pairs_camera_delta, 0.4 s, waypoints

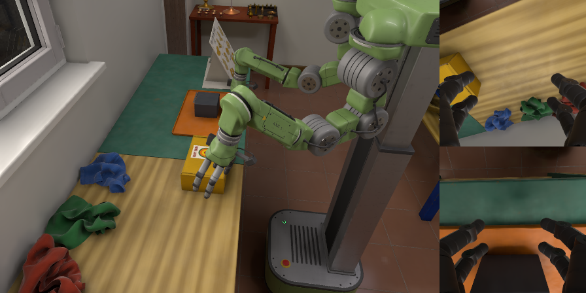R 70 -198 1584, -14 77 62, -10 61 -78, 72, tips 19 -44 147, 18 44 146, -18 44 146, -18 -44 146. L -21 90 912, -28 74 62, -45 47 -76, 101, tips 18 58 146, 18 -58 146, -18 -58 146, -18 58 146. Base. Camera 877, 2 -78 -62

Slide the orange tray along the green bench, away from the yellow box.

R: position x=-2 y=+6 z=+5 grip=+1 thumb thumb_x=+0 thumb_y=+0 thumb_z=+0 index index_x=+0 index_y=+0 index_z=+0 middle middle_x=+0 middle_y=+0 middle_z=+0 ring ring_x=+0 ring_y=+0 ring_z=+0 | L: position x=+0 y=+0 z=+1 grip=+1 thumb thumb_x=+0 thumb_y=+0 thumb_z=+0 index index_x=+0 index_y=-1 index_z=+0 middle middle_x=+0 middle_y=+0 middle_z=+0 ring ring_x=+0 ring_y=+0 ring_z=+0 | base forward=+0 left=+0 turn_left=+0.0
